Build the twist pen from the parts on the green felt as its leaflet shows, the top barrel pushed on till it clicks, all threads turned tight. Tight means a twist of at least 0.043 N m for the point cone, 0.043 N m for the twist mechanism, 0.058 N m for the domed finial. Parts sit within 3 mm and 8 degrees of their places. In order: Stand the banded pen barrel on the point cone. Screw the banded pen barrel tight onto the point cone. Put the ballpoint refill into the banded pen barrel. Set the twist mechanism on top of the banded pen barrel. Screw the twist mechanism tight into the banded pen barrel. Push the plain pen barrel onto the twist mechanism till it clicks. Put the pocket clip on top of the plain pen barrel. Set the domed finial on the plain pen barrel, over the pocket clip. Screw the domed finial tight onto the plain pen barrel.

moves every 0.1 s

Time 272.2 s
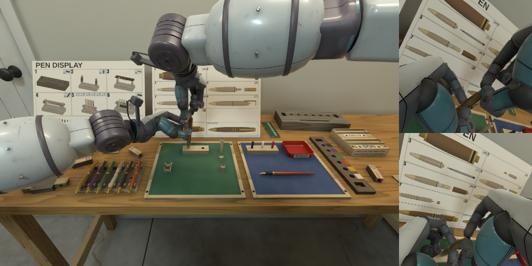C532 R494570386498600500551501586000t524546633i527571636m509555579e586503319 L492584387590542509514491401000t525457634i528429636m509445579e356559286 E500532

R498500499500557498500e439496513
R498500499499556498500e439491508
R498500499499550498500e444484502
R498500498499541498500e453485499
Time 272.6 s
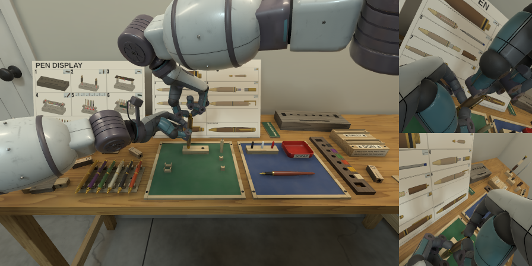C532 R493570386499600500596501527000t524546633i527571636m509555579e564500322 L492585387590542509514491401000t525457634i528429636m509445579e357559286 E500532

R499500499499526498500e469490498
R500500500499512499500
Rt501508497m500501499
Rt501505498i501493495
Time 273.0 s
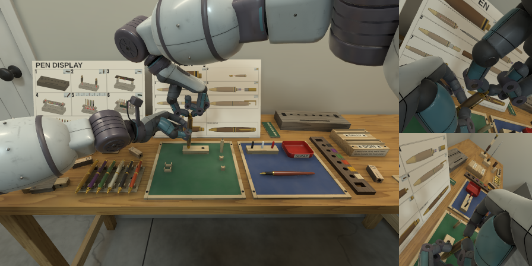C532 R493570386500600500600500504000t524546633i527571636m509556579e556498321 L492584387590542509514491401000t525457634i528429636m509445579e356559286 E500532

R500500499t501502499i501495496
hold
Rt500503499i501495497
Rt500503499
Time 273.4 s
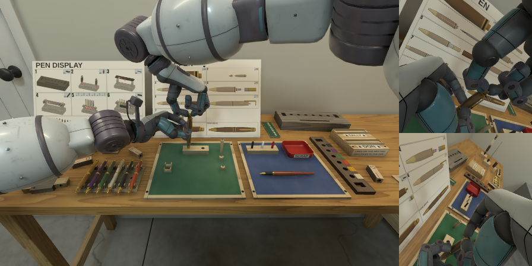C532 R493570385500600500600500504000t525545633i527571635m509556578e556498321 L492584387590542509514491401000t525457634i528429636m509445579e356559286 E500532

Rt500501500i500498499
Rt501500500i500501500
Rt500499500
Rt500499500i500501500
Rt500498500i500501500
Rt500497500i500502500
Rt499494500i499506500m500499502
Rm500499507
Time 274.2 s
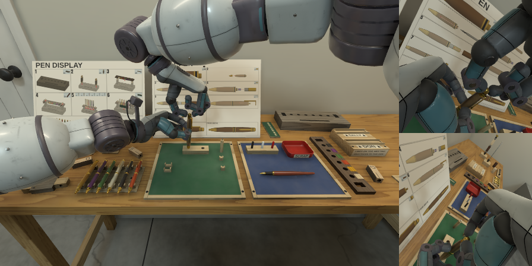C532 R493570385500600499600500504003t525541633i527574635m509556578e556498321 L492584387590542509514491401000t525457634i528429636m509445579e356559286 E500532

hold
Rt500499500m500500507
R500500500500491500500i500501500m500500507
R500500500500478500500m500500506
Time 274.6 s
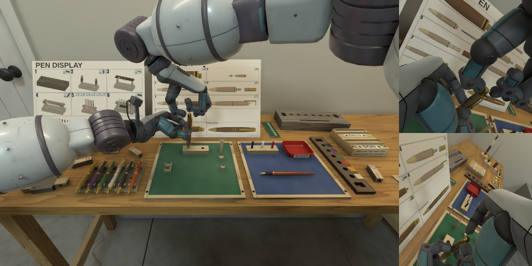C532 R493570385500600499600500508009t524537633i526578635m509555588e557497321 L492584387590542509514491401000t525457634i528429636m509445579e356559285 E500532

R501499500500463500500m500499504e529486492
R502499501500452500500m500500502
R502499501500446501500e551487487
R502500501500444501500
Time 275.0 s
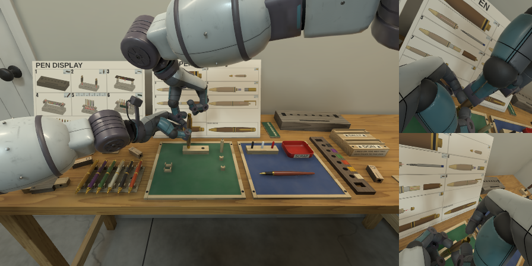C532 R493570386501600499583500555009t524537633i526579635m509554592e571493318 L492584387590542509514491401000t525457634i528429636m509445579e356559286 E500532

R502499501500444501500m500500501e560501486
R501499501500444502500
R501499501500445502500e559515486
R501500501500447502500
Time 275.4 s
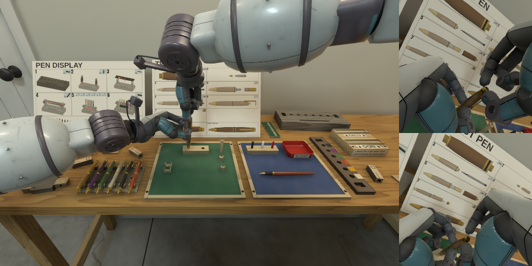C532 R493570386502600499512501599009t524537633i526579635m509555593e593496313 L492584387590542509514491401000t525457634i528429636m509445579e356559286 E500532

R500500501500450502500e545522489 Lt504481491i505522483
R500501501499455502500
R500500502499458502500
R500500501499461502500e519529500
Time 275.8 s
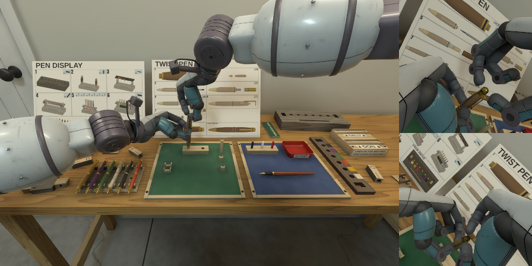C532 R493570386502600500450501587009t524537633i526579635m509555593e607505311 L492585387590542509514491401000t525457633i527429636m509445579e356559286 E500532

R500500502499462502500
R500500501499462502500
R499501501499462502500e500535509
R499500501499461501500
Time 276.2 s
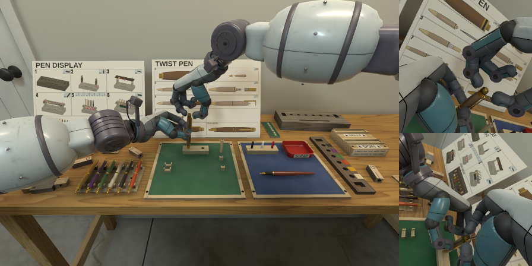C532 R493570387501600500413500550009t524537633i526579635m509555593e610517313 L492584387590542509514491401000t525457633i527429636m509445579e356559286 E500532

R498500501499460501500
R498500500498456501500e472529519
R498501500498453500500
R497500500499455500500
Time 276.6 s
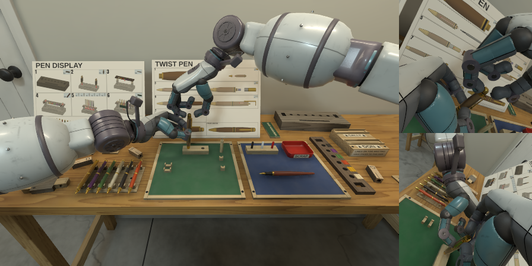C532 R493570387500600501400500493009t524537633i526579635m509555593e601529319 L492585388590543509514491401000t525457633i527429636m509445579e356559286 E500532

R497501499499461500500e458510518
R499500499499473500500
R500499499499486499500
R500499499499496499500
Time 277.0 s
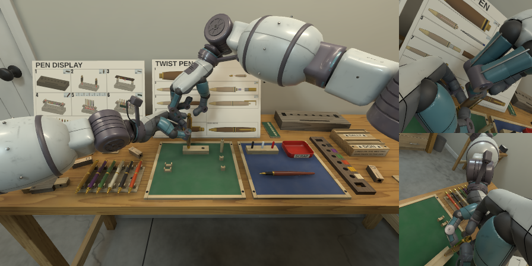C532 R493570387499600501411500455009t524537633i526579635m509555593e590532324 L492584387590542509514491401000t525457633i527429636m509445579e356559286 E500532

hold
hold
hold
hold
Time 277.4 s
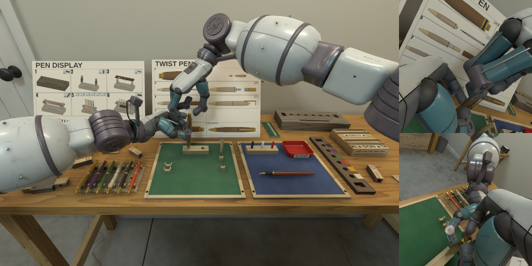C532 R492570387500600500411500455009t524537633i526579635m509555593e589531324 L492584387590542509514491401000t525457633i527429636m509445579e356559286 E500532

R499500500t500503500i500496500
R499501501t500505500i500495500
Ri501495500
R499500500i501495500
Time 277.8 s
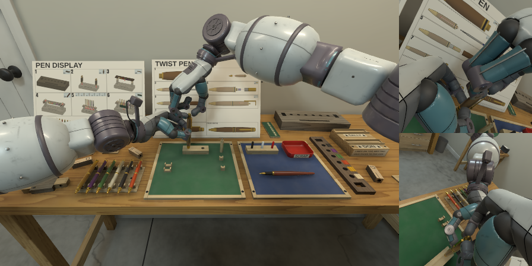C532 R492570387500600500411500455002t524542633i527574635m509555593e588531324 L492584387590542509514491401000t525457633i527429636m509445579e356559286 E500532

Rt500502500i501495500
Rt500502500i499500500
Rt500503500
R500500500500502500500t500501500i500497499m500500499
R501500500500513500500t500504498i501492497m500500496
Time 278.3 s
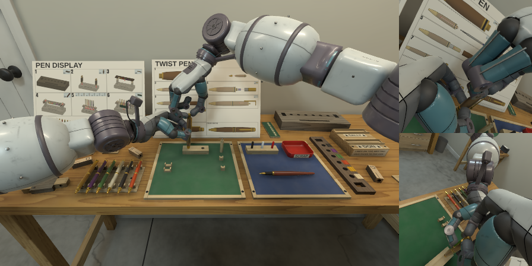C532 R492570387500600500411500455000t524544633i527573636m509555593e588531324 L492584387590542509514491401000t525457633i527429636m509445579e356559286 E500532

R501500500500526500500t501507496i502489495
R503500500500538500500t501509495m500500496e538488485
R502500500501545500500i502490495m500500496
R502500500501546500500t502510496m500500496e538473479
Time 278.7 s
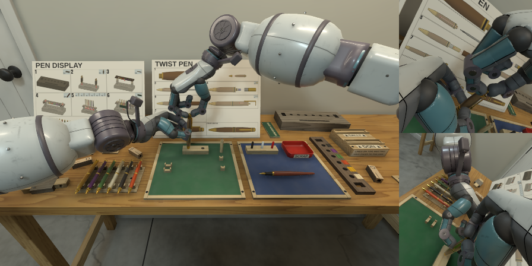C532 R492570387501600499400501500000t524544633i527570635m509555587e601527319 L492585388590542509514491401000t525457633i527429636m509445579e356559286 E500532

R501500500501544501500m500500496
R501500500501541501500m500500496
R501500500501539501500e512464485
R502500499501538500500m500500496
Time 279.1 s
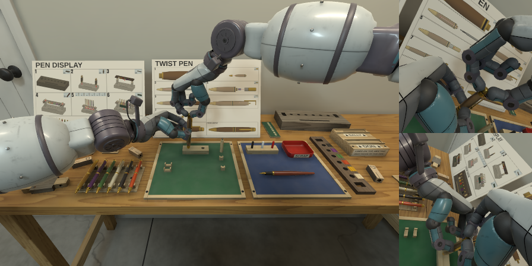C532 R493570387500600499416501554000t524544633i527570635m509555583e609515312 L492584387590542509514491401000t525457633i527429636m509445579e356559286 E500532

R502500499501538500500
R501500499501539499500e494483498
R500500499501540499500m500501498e491506507
R500500500501541499500e487512511
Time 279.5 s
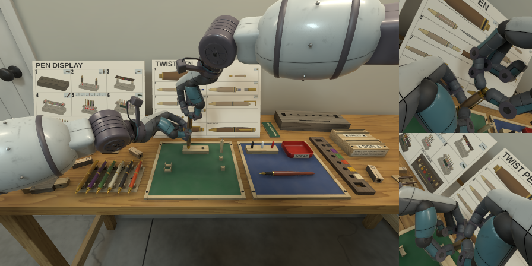C532 R493570387500600499456501590000t524544633i527570635m509555579e607508312 L492584387590542509514491401000t525457633i527429636m509445579e356559286 E500532

R500500499501545499500
R500500499501549499500
R498500498501552499500e452481514
R498500498500555498500
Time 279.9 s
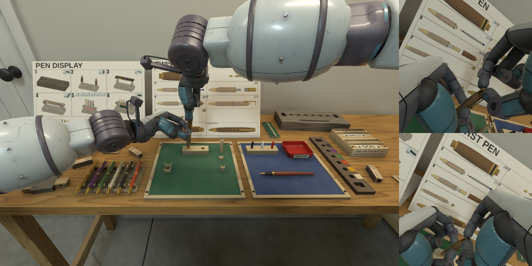C532 R493570387498600500519501598000t524544633i527570636m509556578e596506316 L492585388590543509514491401000t525457633i527429636m509445579e356559286 E500532

R499500498500556498500e440487515
R499500499500557498500
R499500499499556498500e439493511
R498500498499555498500e439490507
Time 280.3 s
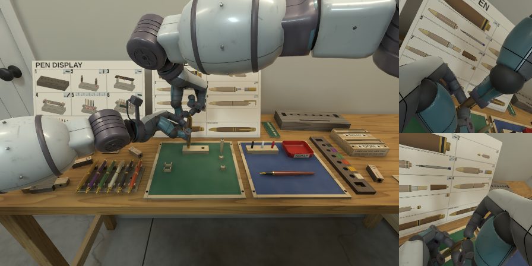C532 R493570386498600500582501557000t524544633i527570636m509556578e574503322 L492584387590542509514491401000t525457633i527429636m509445579e356559286 E500532

R498500498499548498500e445483501
R498500499499539498500e455487499
R499500499499524498500
R500500500499510499500e488497499
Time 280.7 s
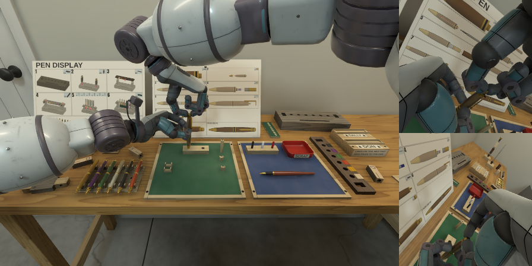C532 R493570386500600500600500506000t524544633i527570636m509556578e557498322 L492584388590542509514491401000t525457633i527429636m509445579e357559286 E500532

Rt503508496i502492495
Rt503505498i501494497
Rt502504499i500496498
Rt501502499i500498499
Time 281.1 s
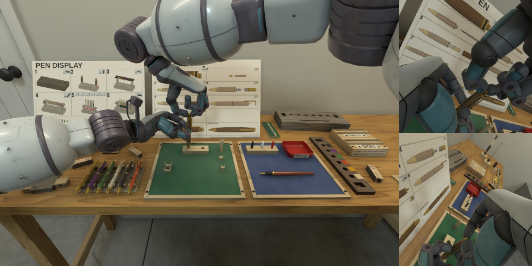C532 R493570386500600500600500504000t524544633i528570636m509556578e556498322 L492584388590542509514491401000t525457633i527429636m509445579e356559286 E500532

Rt500501500i501500500
Rt500499500i501501500
Ri500501500
Rt500499500
Rt500499500i499501500
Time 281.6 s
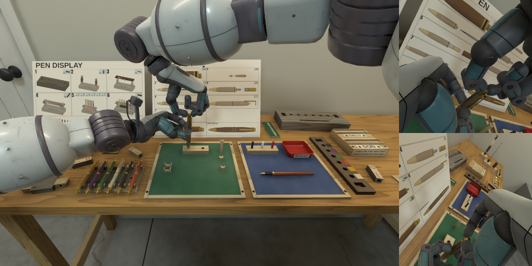C532 R493570386500600500600500504001t524543633i528572636m509556578e556498322 L492584387590542509514491401000t525457633i527429636m509445579e356559286 E500532

Rt500495500i499505500
Rt500492500i499508499m500499506
Rt500495500i499506499m500498509
Rt500499500m500498509
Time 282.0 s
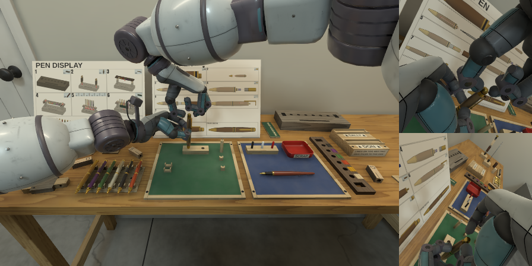C532 R493570386500600500600500504010t524536633i526578635m509554584e556498322 L492584387590542509514491401000t525457633i527429636m509445579e356559286 E500532

R500500500500495500500m500500507
R500500500500482500500m500501505
R501499500500468500500m500501504e525489494
R502499500500455500500e538485490
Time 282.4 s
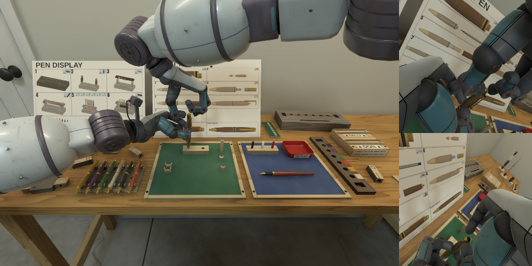C532 R493570386501600499594500533009t524537633i526579635m509554592e561496320 L492584387590542509514491401000t525457633i527429636m509445579e356559285 E500532

R502499500500447501500
R501499501500444501500e556492487
R501499501500444501500
R501499501500444501500e560506486
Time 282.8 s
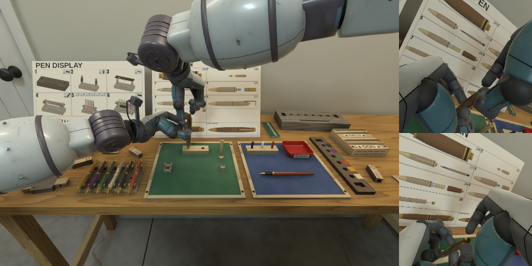C532 R493570386502600499545500589009t524537633i526579635m509555593e580493316 L492584387590542509514491401000t524457633i527429636m509445579e356559286 E500532

R501500501500445502500e561514486
R501500502500446502500
R501500502499449502500e547524490
R500501501499454502500
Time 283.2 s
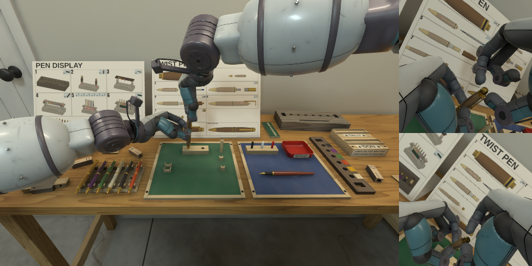C532 R493570387502600499482501598009t524537633i526579635m509555593e600499312 L492584387590542509514491401000t524457633i527429636m509445579e356559286 E500532

R499499502500458502500e529525495
R499500501499460502500
R500500502499461502500
R500501501499462502500e508531505
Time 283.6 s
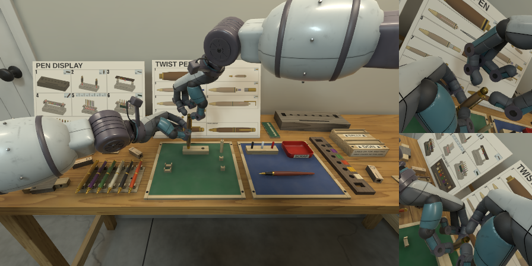C532 R493570387501600500427501569009t524537633i526579635m509555593e609510311 L492585388590542509514491401000t524457633i527429636m509445579e356559286 E500532

R500500502499462502500
R499500501499461501500
R498501501499460501500
R498501500498458501500e475530518
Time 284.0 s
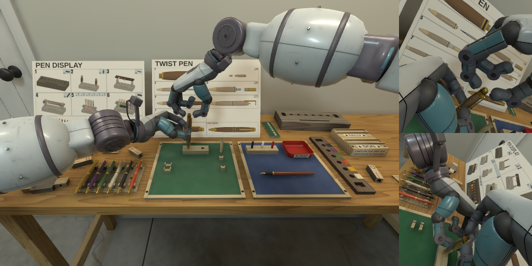C532 R493570387500600501402500522009t524537633i526579635m509555593e607523315 L492584387590542509514491401000t525457633i527429636m509445579e356559286 E500532

R498500500498455500500
R498499500499454500500
R498501499499458500500e458513518
R498500499498468500500
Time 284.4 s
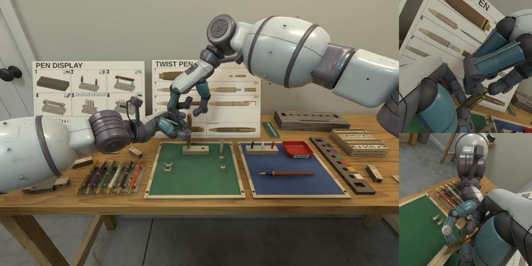C532 R492570387499600501407500463009t524537633i526579635m509555593e594532322 L492585387590542509514491401000t525457633i527429636m509445579e356559285 E500532

R499499499498483499500
R499499500499494499500
hold
R500500500
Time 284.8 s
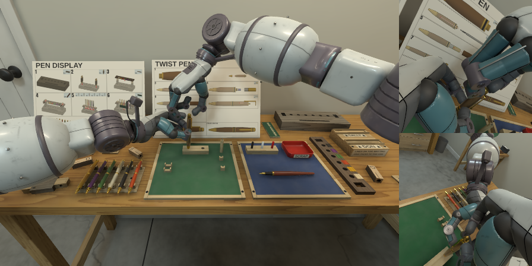C532 R492570387500600500411500454009t524537633i526579635m509555593e588532324 L492584387590542509514491401000t525457633i527429636m509445579e356559286 E500532

Ri500499500
R500500499t500504500i500496500
R500500498i501495500
Rt500504500i500495500
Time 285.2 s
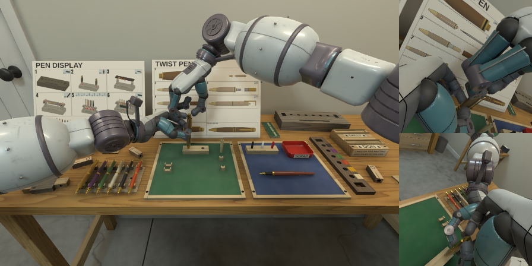C532 R492570387500600500411500455004t524541633i527575635m509555593e588532324 L492584387590542509514491401000t525457633i527429636m509445579e356559286 E500532

Rt500503500i500495500
Ri500495500
Rt500503500i500495500
Rt500504500i500501500
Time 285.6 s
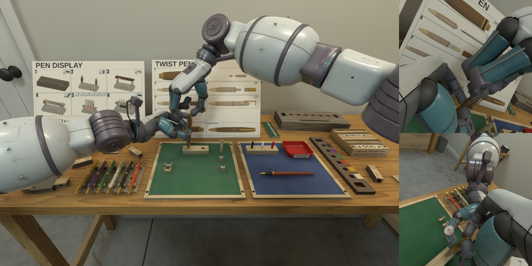C532 R492570387500600500411500455000t524543633i527570636m509555593e588532324 L492585387590542509514491401000t525457633i527429636m509445579e356559286 E500532

R500500500500501500500t501502499i501498499
R500500500500511500500t501505497i501494496m500500496
R501500500500523500500t502508495i502489494e527494490
R502500500500536500500m500500496
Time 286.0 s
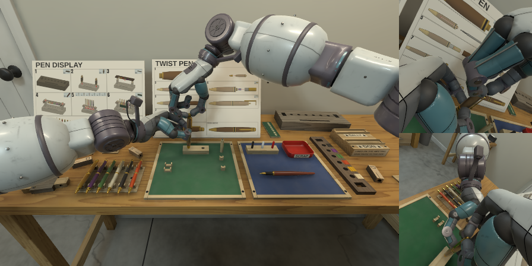C532 R492570387501600499404501474000t524544632i527571635m509555589e593531322 L492584387590542509514491401000t525457633i527429636m509445579e356559285 E500532

R503500500501544500500t501509496i502489495m500500496e542482481
R502500500501546500500m500500496
R501500499501544501500m500500496e532472480
R501500499501542501500m500500496
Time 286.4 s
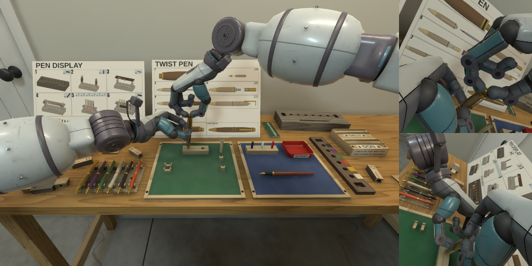C532 R492570387501600499404501527000t525544633i527570636m509555585e606523316 L492585387590542509514491401000t525457633i527429636m509445579e356559286 E500532

R501500499501540501500
R501500499501539500500m500500496e506463487
R501500499501538500500
R500500499501538500500e494477496
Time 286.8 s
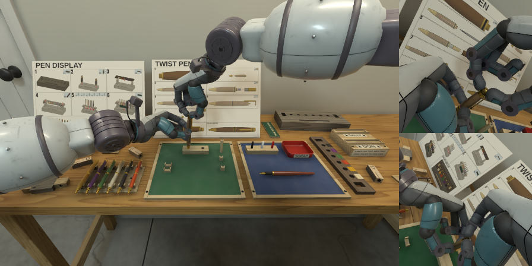C532 R493570387500600499436501577000t524544633i527570636m509555580e609509311 L492584387590542509514491401000t524457633i527429636m509445579e356559286 E500532

R500500499501539499500m500501499e492502505
R501500499501541499500e488511510
R501500499501545499500
R500500499501549499500
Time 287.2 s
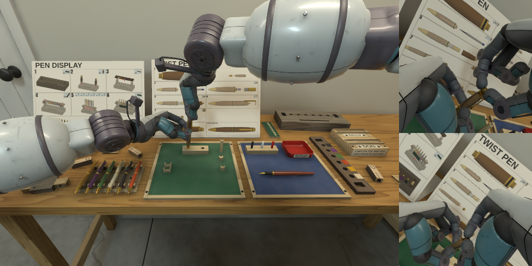C532 R493570386499600499481501598000t524544633i527570636m509556579e604509313 L492584387590543509514491401000t524457633i527429635m509445579e356559286 E500532

R498500498501552499500e454482514
R498500498501555498500
R499500498500556498500e441486515
R499500498500557498500
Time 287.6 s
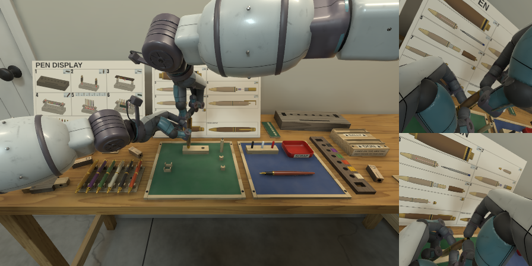C532 R493570386498600500559501580000t522544633i527569636m509556579e586504319 L492584387590542509514491401000t524457633i527429636m509445579e356559286 E500532

R498500498500557498500e435486510
R498501499500556498500e436484506
R498500499500550498500e443484502
R498501499499542498500e456493501
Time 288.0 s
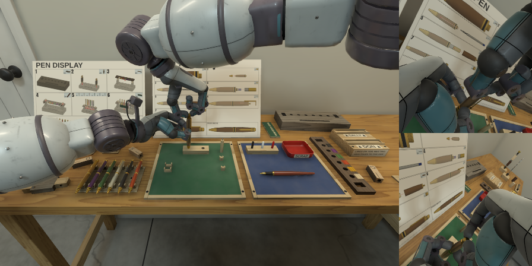C532 R493570386499600500596501528000t521544633i527569635m509556579e564499322 L492584388590542509514491401000t524457633i527429636m509445579e357559286 E500532

R499501500499527498500e469495500
R500500500499513499500
hold
hold
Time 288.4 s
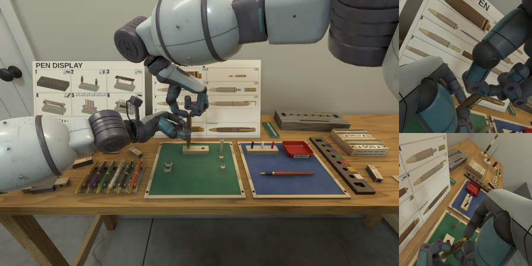C532 R493570385500600500600500504000t521544633i527569635m509556579e556498322 L492585388590542509514491401000t524457633i527429636m509445579e356559286 E500532

Rt506509496
Rt504506498i501494497
Rt501501499i500499499
Rt499500500i500501500
Rt500499500
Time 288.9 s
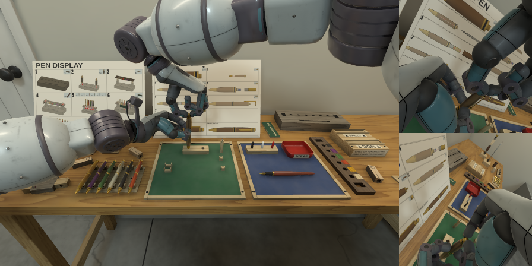C532 R493570385500600499600500504000t521543633i527569635m509556579e556498322 L492585388590542509514491401000t524457633i527429636m509445579e356559286 E500532

Rt500498500i500501500
Ri500502500
Rt500496500i499504500
Rt501494500i498509500m500499505
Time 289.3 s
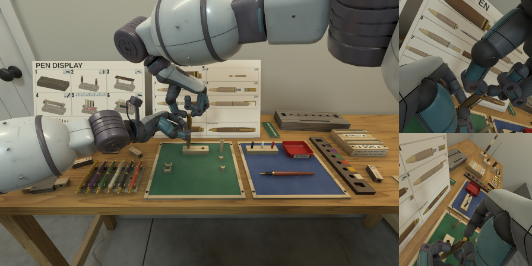C532 R493570385500600499600500504001t521542633i527571635m509556579e556498322 L492585388590542509514491401000t524457633i527429636m509445579e356559286 E500532

Rt502496500i499507500m500500507
Rt503499500m500500507
Rm499500507
Rm499499506
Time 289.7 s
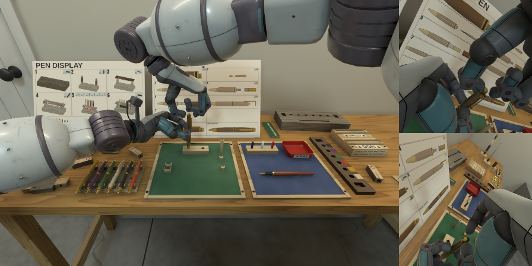C532 R493570385500600499600500504009t523538633i526579635m509555588e556498322 L492585388590542509514491401000t524457633i527429636m509445579e356559286 E500532

R500500500500496500500m500499505
R500500501500485500500m500500502
R500500501500471500500m500500501
R501500501500458500500m500500501e534486491
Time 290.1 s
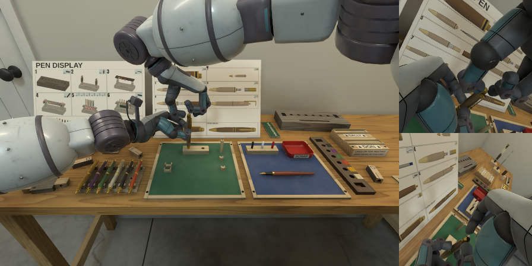C532 R493570386500600499597500523008t524538633i526579635m508554592e560497321 L492585387590542509514491401000t524457633i527429636m509445579e356559286 E500532

R501500501500450501500
R501499501500446501500e552489487
R501500501500447501500
R501499501501454501500
